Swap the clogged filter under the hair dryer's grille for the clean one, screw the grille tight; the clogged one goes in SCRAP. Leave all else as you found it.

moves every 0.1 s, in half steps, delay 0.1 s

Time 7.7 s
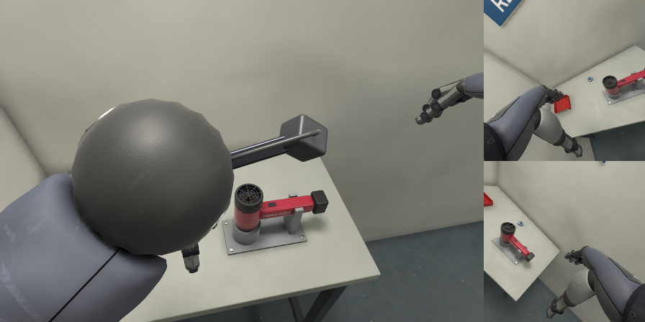C546 R577572335500600500459500591096t515488623i521606624m504606625r487607622l472604602e663554315 L480575302500600500541500409096t515512623i521394624m504394625r487393622l472396602e440559225

hold
L493500512500508500500
L480500533500518500500
L473504561500536500500
L477514587500554500500
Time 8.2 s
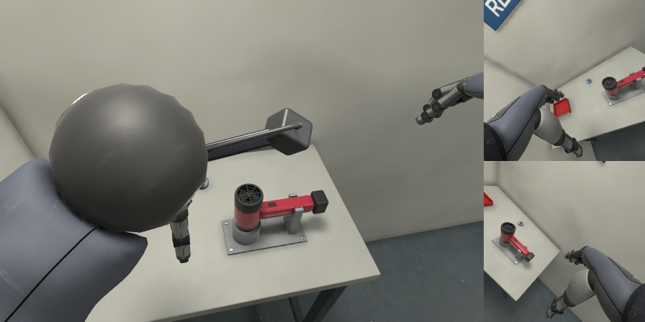C546 R577572335500600500459500591096t515488623i521606624m504606625r487607622l472604602e663554315 L477575307500600500532500405096t515512623i521394624m504394625r487393622l472396602e440560226

L488522599502564499500
L503528601502566499500
L513528586502554501500
L517524562502536501500
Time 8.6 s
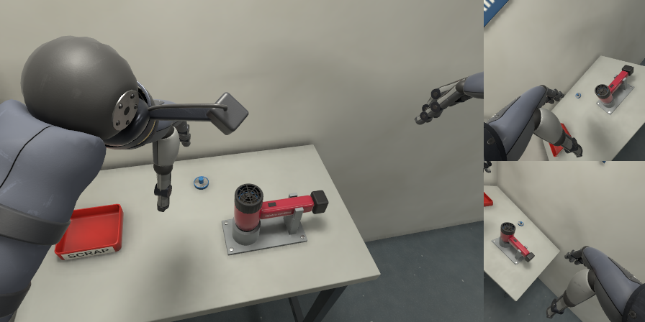C546 R577572335500600500459500591096t515488623i521606624m504606625r487607622l472604602e663554315 L476580327500600499487499401096t515512623i521394624m504394625r487393622l472396602e443565236

L514514534502520499500
L506506513
hold
hold
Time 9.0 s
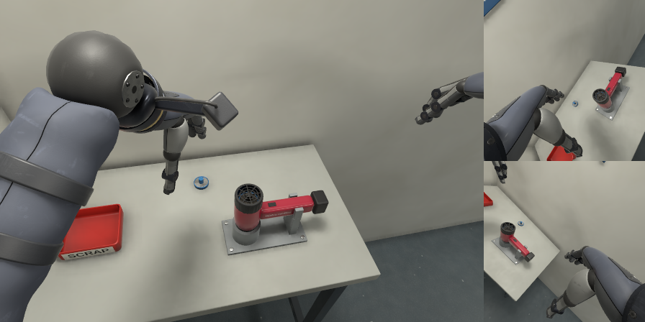C546 R577572335500600500459500591096t515488623i521606624m504606625r487607622l472604602e663554315 L478583334500600500475500403096t515512623i521394624m504394625r487393622l472396602e446567243

hold
B505500506
B517500521
B532501539
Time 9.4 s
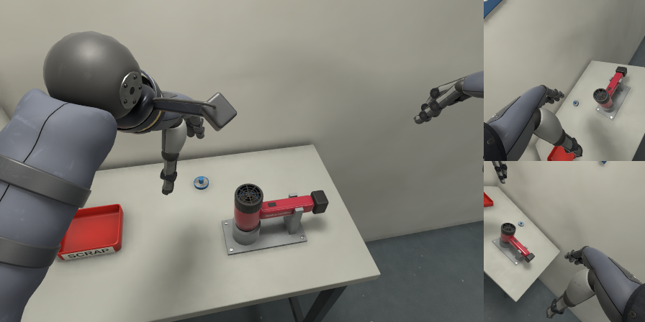C546 R576571336500600500458500591096t515488623i521606624m504606625r487607622l472604602e662554316 L477582333500600500476500403096t515512623i521394624m504394625r487393622l472396602e446567243

R490504507 L490506507 B540502551
B540502550
B530501536
R506494492 B515500517
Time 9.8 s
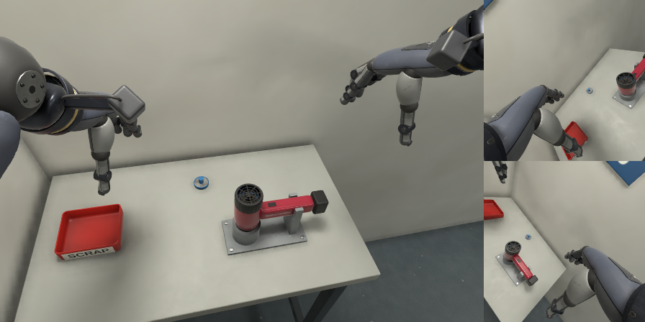C546 R546573352501600499445501583096t515488623i521606624m504606625r487607622l472604602e635554344 L448584334501600500491500400096t515512623i521394624m504394625r487393622l472396602e433567238

R518494489 L518490489
hold
R511494489
hold
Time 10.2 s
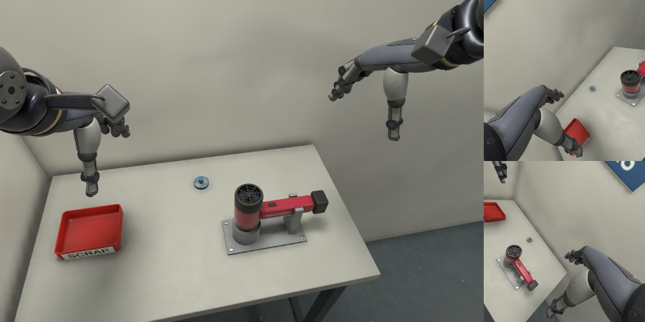C546 R549571349499600501444499583096t515488623i521606624m504606625r487607622l472604602e635554345 L451581331500600501491501400096t515512623i521394624m504394625r487393622l472396602e433567237

hold
hold
hold
hold
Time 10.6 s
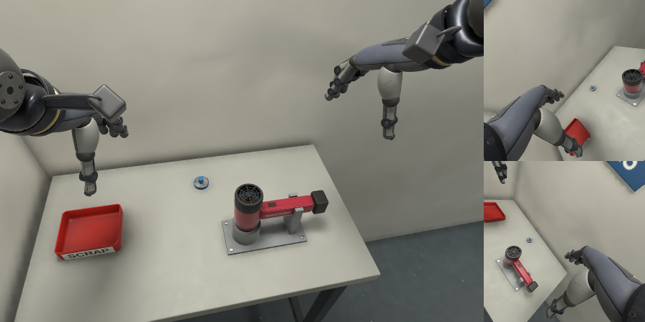C546 R546572352500600500444501583096t515488623i521606624m504606625r487607622l472604602e634554345 L449583333500600500492500400096t515512623i521394624m504394625r487393622l472396602e433567238

hold
hold
Rr500499500
Ri501500500m501500500r500482501l500495503
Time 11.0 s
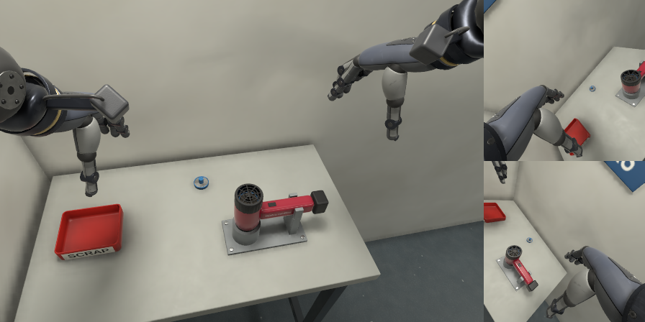C546 R547572351500600500444500583096t515488623i521606624m504606625r487607622l472604602e634554345 L449583333500600500491500400096t515512623i521394624m504394625r487393622l472396602e433567238

Ri502500500r501452490l503467506
Ri502500500m502500500r502438461l507440489
Rr502456449l507443460
Rl502471455
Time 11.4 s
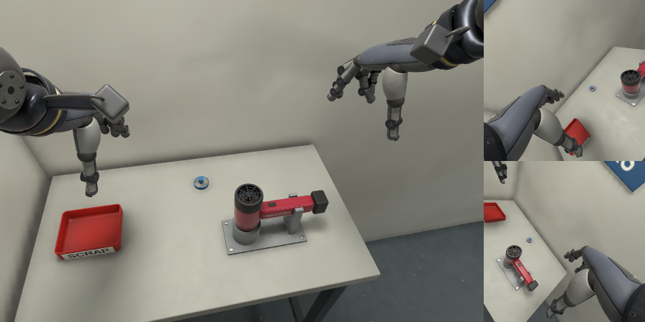C546 R547572351500600500444500583096t515488623i523606624m506606625r489542587l478544591e634554345 L449583333500600500492500400096t515512623i521394624m504394625r487393622l472396602e433567238

Rr501498481l500495470
Rl500501489
Rr500500495l501500496
Rl501500498 Li499500500m500505500r500501500
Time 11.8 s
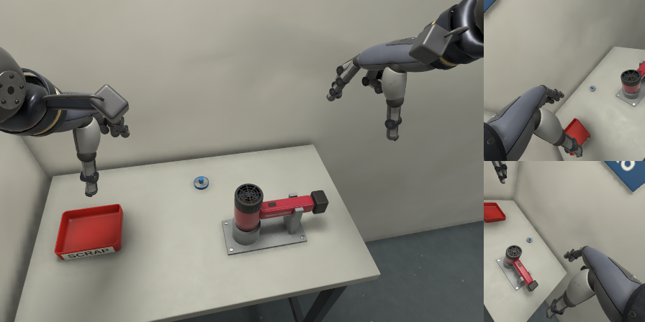C546 R547572351500600500444500583096t515488623i523606624m506606625r490540567l478539561e634554345 L449583333500600500492500400096t515512623i521394624m504394625r487393622l472396602e433567238

Li497500500m500529496r500518501l500505503
Li496500500m501553477r501548490l503533506
Li495500500m502552460r502562461l507560489
Lm502531456r502544449l507557460
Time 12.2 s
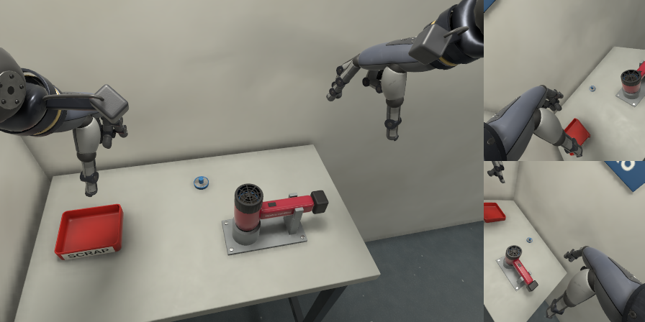C546 R547572351500600500444500583096t515488623i523606624m506606625r490540566l479539560e634554345 L449583333500600500492500400081t515512623i518395624m505437612r488429618l474417609e433567238

Lm501511471r501517458l502529455
Ll501505470
Lr501500494l501499489
Lr501500498l501500496
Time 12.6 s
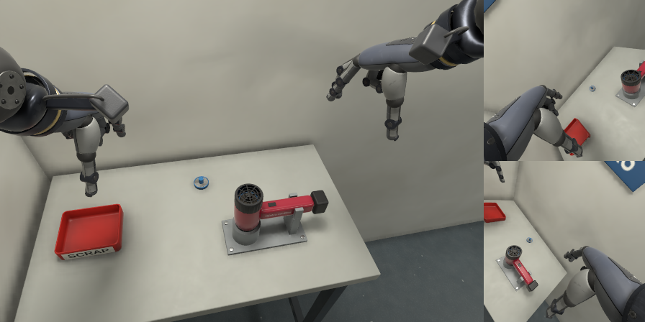C546 R547572351500600500444500583096t515488623i523606624m506606625r490540566l479539560e634554345 L449583333500600500492500400072t515512623i515395624m506457575r490460568l478461562e433567238

Lr500500498
R501494504500504500500 Lr500500499l500500499
R504478513500514500500
R490478517500530500500
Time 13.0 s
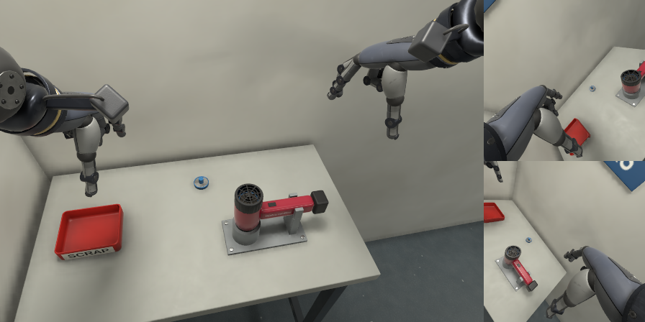C546 R547570352500600500448500586096t515488623i523606624m506606625r490540566l479539560e633553345 L449583333500600500492500400072t515512623i515395624m506457574r490460566l479461560e433567238

R455512510500554500500e425466515
R423550499500574500500e391444512
R410568492499582498500e373424498
R415572486502584499500e364420482
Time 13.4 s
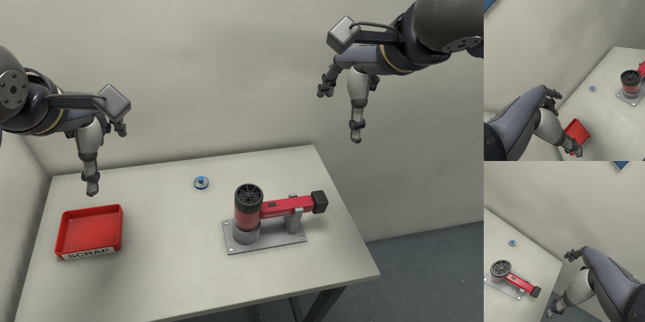C546 R534577353500600499494501600096t515488623i523606624m506606625r490540566l479539560e613542347 L449583333500600500492500400072t515512623i515395624m506457574r490460566l479461560e433567238

R422574482502586499500e356428467
R427576483500586500500e350442455
R425578486500586500500e347460443
R427580485502584501500e355498449
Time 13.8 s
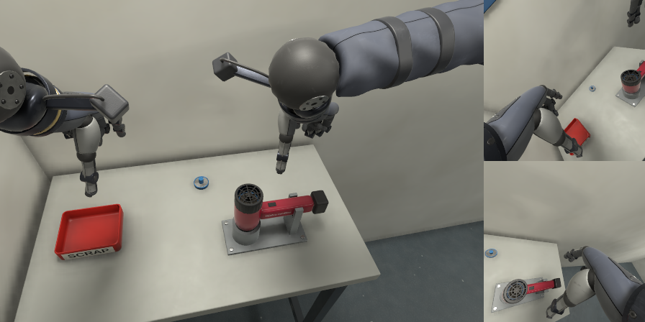C546 R518594349501600499555501584096t515488623i523606624m506606625r490540566l479539560e581530338 L449582333500600500492500400072t515512623i515395624m506457574r490460566l479461560e433567238

R431580484502580501500e372542467
R442574485501568502500e397564481
R462560490500546500500e434554487
R480540495500524500500
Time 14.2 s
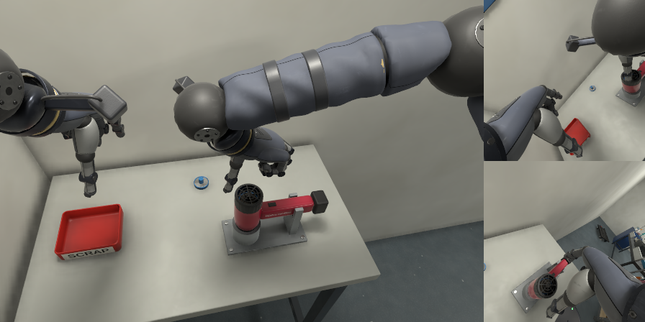C546 R506608346500600500586500551096t515488623i523606624m506606625r490540566l479539560e562537333 L449583333500600500492500400072t515512623i515395624m506457574r490460566l479461560e433567238

R493518498501508502500
R498504499
hold
R500500500
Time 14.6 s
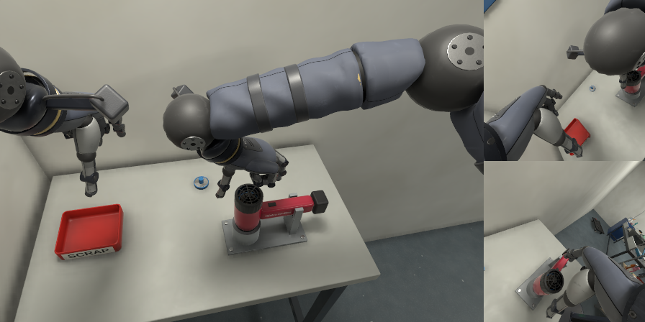C546 R504612346500600500589500545096t515488623i523606624m506606625r490540566l479539560e557542332 L449583333500600500491500400072t515512623i515395624m506457574r490460566l479461560e433567238

hold
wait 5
R502510501t500508501i500489501m500492500
R503524503t500512501i500485501m500488500
R503534503t500512501i501487500m500488500
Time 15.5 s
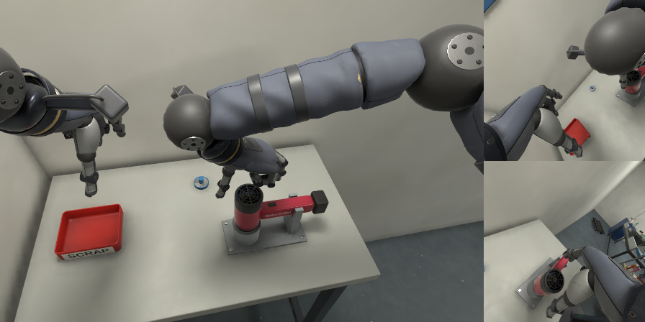C546 R504613346500600500589500545093t515492624i523599626m506602625r490540566l479539560e557543333 L449583333500600500492500400072t515512623i515395624m506457574r490460566l479461560e433567238

R503538503t500512500i501489500m500488500
R502536501t500513500i500488500m500488500
R502528499t500513500i500487500m500488500
R502522499t500512500i500495500m500488500
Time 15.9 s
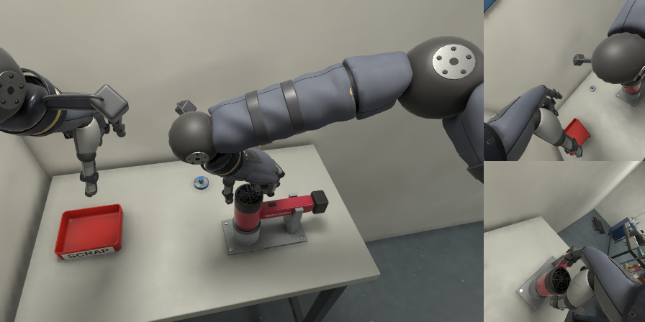C546 R505620347500600500589500545065t515506624i524585625m506588625r490540566l479539560e557546334 L449583333500600500492500400072t515512623i515395624m506457574r490460566l479461560e433567238

R500518500t500499500i500496500m500495500
Ri499500500
R500504500500498500500t501516498i499491499m500493498r500500499l500500499
Rt502535493i499483497m500484496r500500497l501500497
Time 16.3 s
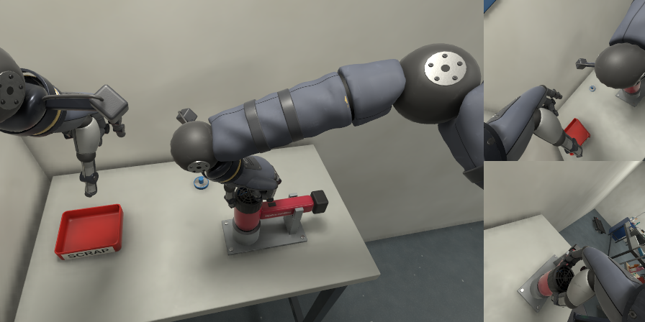C546 R505624347500600500589500545055t515510624i523578625m506580625r490540566l479539560e556548334 L449583333500600500492500400072t515512623i515395624m506457574r490460566l479461560e433567238

R500500500500498500500t504547485i498476494m500478492
R500500500500494500500t503543487i498478495m499479494r500500497l501501497
R500500500500488500500i498477495m499478494r500500497l501500497
R500500500500466500500t502537490i498479495m500480494l500500498e513480501
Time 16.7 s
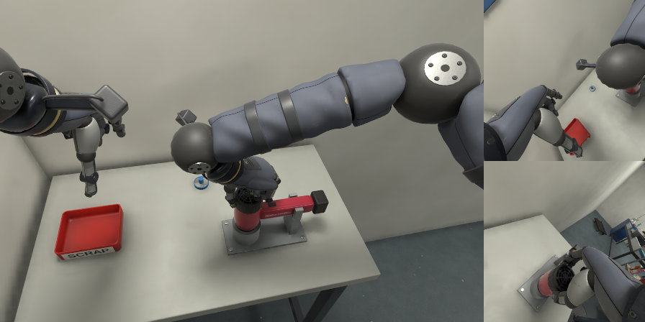C546 R505624347500600500588500547049t516513624i524577625m506578625r490540563l479539557e556548334 L449583333500600500492500400072t515512623i515395624m506457574r490460566l479461560e433567238

R501500502500440500500t500531493i498483497m501484496r500500497l500500498
R501500502500414500500t498524496i499486498m501488497l500500498e545478521
R501500502500398500500t496518497i499490498m500491498r500501497l500501498e566492536
R501500502500390500500t496514498i500492499m500493499l500501498e581506546
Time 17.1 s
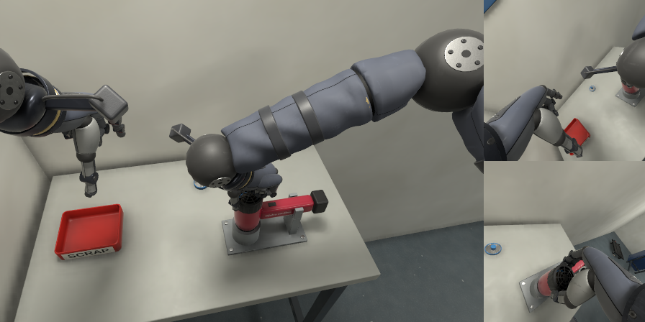C546 R505624347500600500554500584050t517512625i524577625m506578625r490540559l479540554e566544338 L449583332500600500492500400072t515512623i515395624m506457574r490460566l479461560e433567238

R500500500500390500500t498513498i499493499m500494499r500501498l500501498
R500500500500390500500t499517498i499492499m500493498r500501498
R502500499500390500500t500524496i499488498m500489497l500501499e595498529
R502500499500390500500t501530495i499486498m500486497r500502499
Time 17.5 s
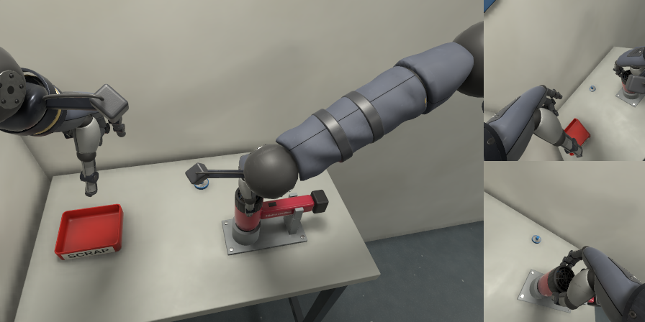C546 R504624347500600500476500597051t515511624i524576625m506578625r490541557l478541551e584544346 L449583333500600500491500400072t515512623i515395624m506457574r490460566l479461560e433567238

R502500499498392501500t501531494i498485497e595508519
R502500501499404502500t501530494
R502500501498416501500t501528494i498486497r499501500
R502500501500424500500t500526495m500487496e538506504
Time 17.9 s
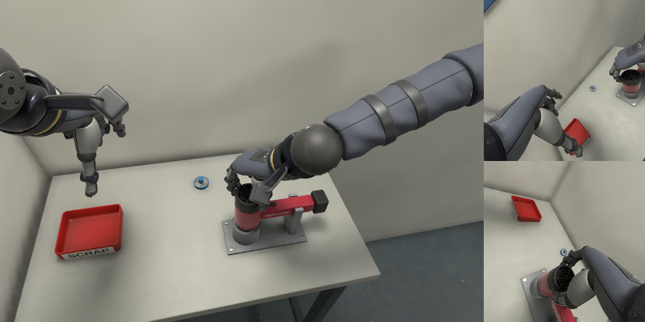C546 R504624346500600500420500561050t515512624i524577625m506578625r490543556l478542551e598546349 L449583333500600500492500400072t515512623i515395624m506457574r490460566l479461560e433567238

R501500504498430501500t500525496i499486498
R501500504498436501500t500524496i499487498m500488497
R501500504498438501500t500523496i498488498e521556515
R501500504498436501500t500522496m499489497e514584519
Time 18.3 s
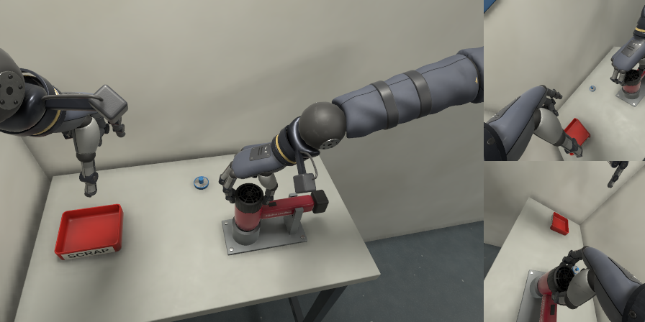C546 R504623346500600501400500506050t515512624i525576625m507578625r490543556l478542551e605552351 L449583333500600500492500400072t515512623i515395624m506457574r490460566l479461560e433567238

R501500504498430501500t500522497
R501500502498428499500
R501500502499418498500t501524496i499487498m500488497
R501502502499404498500t501525496m500487497
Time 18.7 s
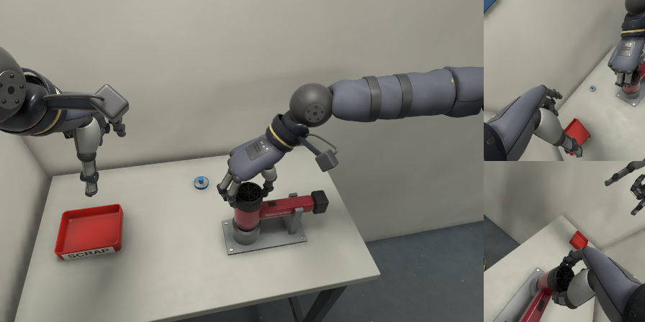C546 R505623346500600501407500462051t515512624i524577625m506578625r490543556l478542551e604564353 L449583333500600500492500400072t515512623i515395624m506457574r490460566l479461560e433567238

R501502502498396499500t501527495i499486498e417534494
R500500500498392499500
R500502500499390498500t500526495e388506477 Le500498500
R500502500499390498500
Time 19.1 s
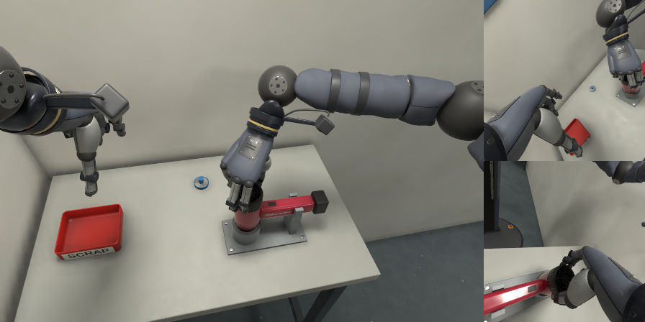C546 R505623346499600500466500406050t516512624i524577626m506578625r490543556l478542551e583572351 L449583333500600500492500400072t515512623i515395624m506457574r490460566l479461560e433567237

R500500500499418496500
R500500500499460496500t499524496i498487498m500488497
R500500500
hold
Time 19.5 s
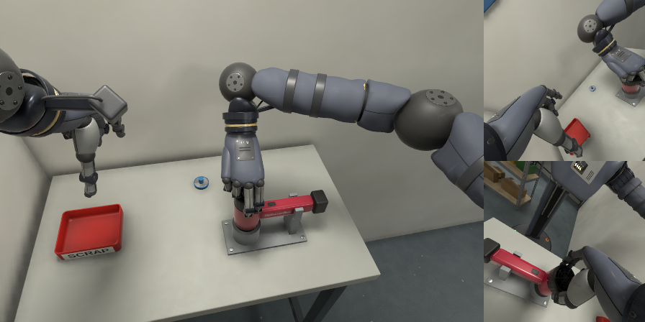C546 R505623346499600500514500401050t516512624i524577626m506578625r490543556l478542551e571572347 L449583333500600500491500400072t515512623i515395624m506457574r490460566l479461560e433567237

hold
hold
hold
hold
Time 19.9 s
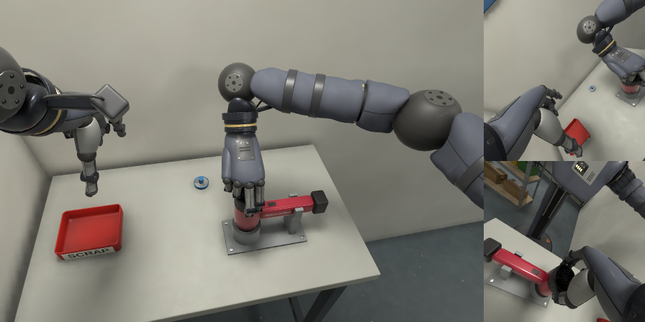C546 R505623346500600500514500401050t515512624i524577626m506578625r490543556l478542551e571572347 L449583333500600500491500400072t515512623i515395624m506457574r490460566l479461560e433567237

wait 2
R498500501500502500500t500521497i499488498m500489498
R498500501500504500500t500509499i499495499m500495499
R498500501500510500500t500499500i500501500m500501500
R498500501500516500500t500498500i500502500m500502500
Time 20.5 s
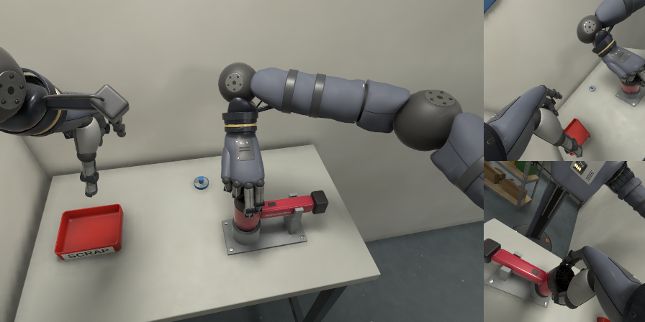C546 R505623346500600499512499401052t515512624i524577625m506579625r490543556l478542551e571572347 L449583333500600500492500400072t515512623i515395624m506457574r490460566l479461560e433567237

R500500500500532500500t500497500i500503500m500502500e533496514
R500500500500550500500t500496500i500503500m500503500
R501500502502578499500t500496500i499507500m500505500r500499502l500499501
R501500502500600500500t500498500i499507500r500498506l500499503e600492524 Le501500502
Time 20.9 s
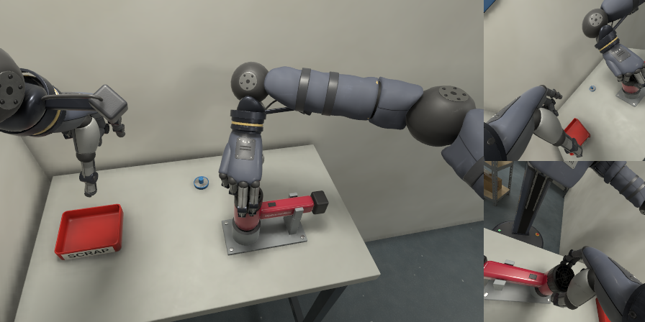C546 R504623346500600500482500402059t515508624i524582626m507582625r490543556l478542551e578572349 L449583333500600500492500400072t515512623i515395624m506457574r490460566l479461560e433567237

R502500501501610502500i499504500r500499504l501497504
R502498499501608502500t500501500r500499506l501499505e598468510
R499498498499598502500i500499500r500499505
R499498498499586502500r500498503l501500503e553442496
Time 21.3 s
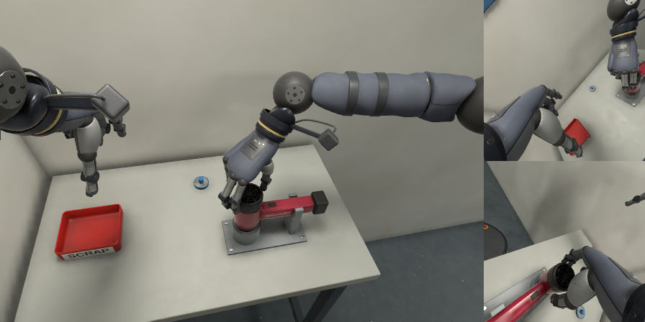C546 R505623347500600500414501450064t515507624i523587626m507586625r490541564l478539557e602566353 L449583333500600500491500400072t515512623i515395624m506457574r490460566l479461560e433567237

R499500498500578500500r500500502l500500502
R500498500500572500500r500500501l500500502
R499498498500566500500
R499498498498562501500e493456490
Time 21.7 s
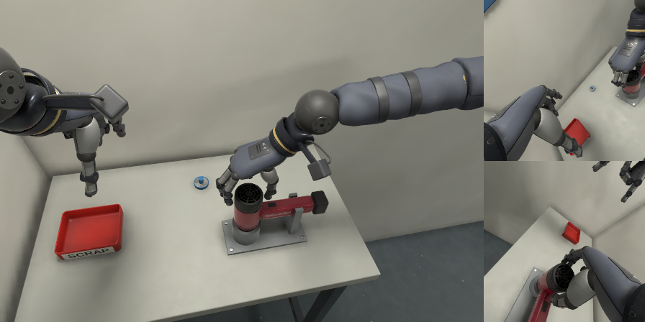C546 R505623347500600500400500495064t515508624i523586626m507586625r490540566l478539559e605556352 L449583333500600500492500400072t515512623i515395624m506457574r490460566l479461560e433567237

R500500500498564501500e493492498
R501502502500572500500e488512503
R501500502500578500500
R498498501500588500500
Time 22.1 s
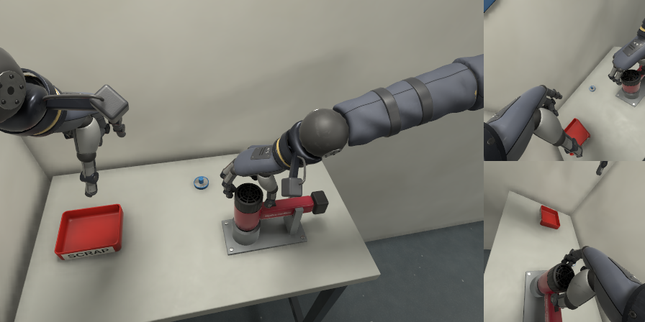C546 R505624347500600499413501550064t515508624i523586626m507586625r490540566l478539559e602552351 L449583333500600500491500400072t515512623i515395624m506457574r490460566l479461560e433567237

R498498501502602499500e425490492
R498500501502610499500e406486485
R498500501500612500500
R500500500500612500500e402500475
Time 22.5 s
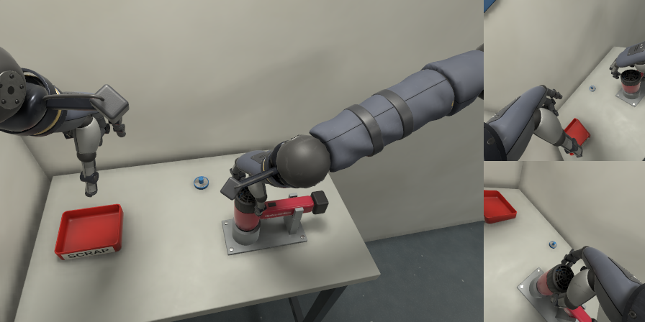C546 R505623347499600500473500596064t515508624i523586626m507586625r490540566l478539559e585550348 L449583333500600500492500400072t515512623i515395624m506457574r490460566l479461560e433567237

R502500499499612498500
R502500499499612498500
R501502498499612498500e421522470
R501502498499612498500e428512466
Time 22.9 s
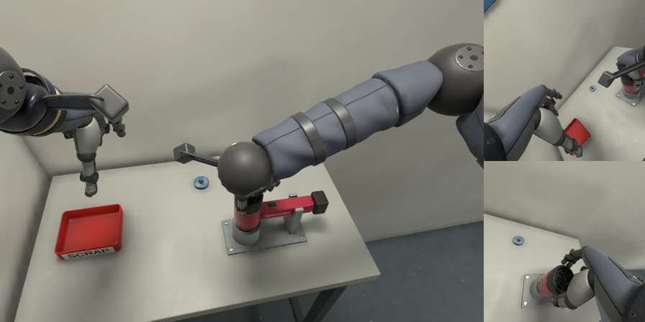C546 R505623347499600500552500586064t515508624i523586626m507586625r490540566l478539559e567554343 L449583333500600500492500400072t515512623i515395624m506457574r490460566l479461560e433567237

R499500498499610498500e435500462
R499500498499578498500e458492470
R499498498500534500500
hold
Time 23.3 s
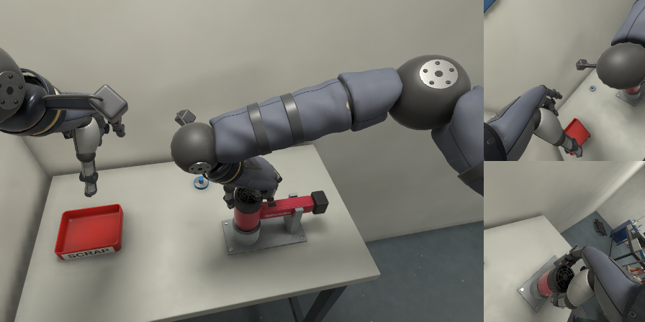C546 R505623347500600500589500546064t515508624i523586626m507586625r490540566l478539559e558553337 L449583333500600500492500400072t515512623i515395624m506457574r490460566l479461560e433567237

hold
hold
hold
Rt500503500i500498500m500496500
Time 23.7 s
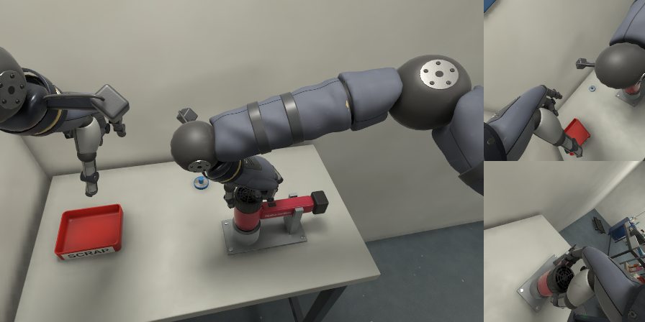C546 R505623347500600500589500545064t515508624i523586626m507586625r490540566l478539559e558553337 L449583333500600500491500400072t515512623i515395624m506457574r490460566l479461560e433567237

R500500500500498500500t500510500i500489500m500495500
R501500502500494500500i500490500m500495500
R501500502500488500500t500499500i500496500m500495500
R502500501500466500500m500495500
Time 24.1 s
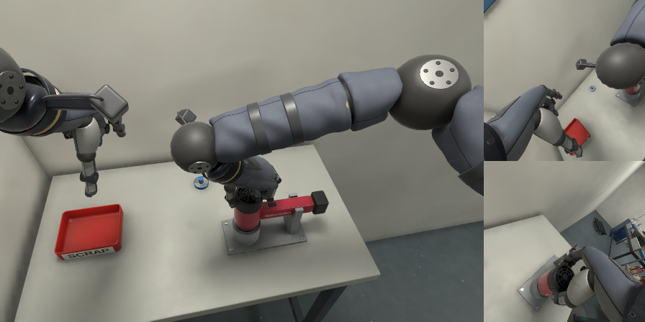C546 R505623347500600500587500549054t515511625i524579626m506580626r490540566l478539559e558553337 L449583333500600500492500400072t515512623i515395624m506457574r490460566l479461560e433567237

R502500499500440500500t501517498i499491499m500493498r500500499l501500499
R500498500500414500500t502537492i499483497m499486496r500500497l501500497e541466513
R500498500500398500500t503549484i498477494m499480493
R500498500500392500500t503545486i498478495m500481494r500500497e569468524
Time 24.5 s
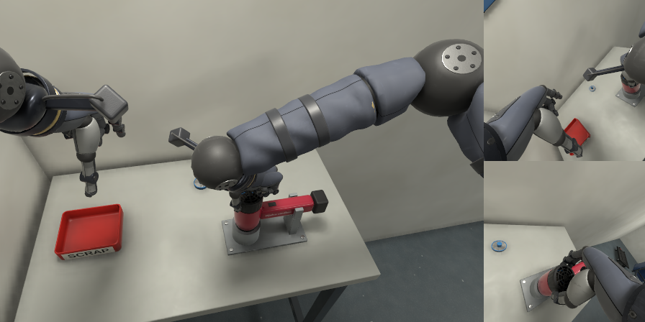C546 R505623347500600500546500589050t516513624i524577626m506578625r490540564l479539557e566547340 L449583333500600500492500400072t515512623i515395624m506457574r490460566l479461560e433567237

R502498501500390500500t502542487m500480494r500500497l501500498
R502498501501390502500t501537490i498481496m500483495l501501498e589484527
R501498502501390502500t500530493i499484497m500486497r500500497l500501498
R501498502500390500500t500522496i499488498m500490498l500500498e598502525
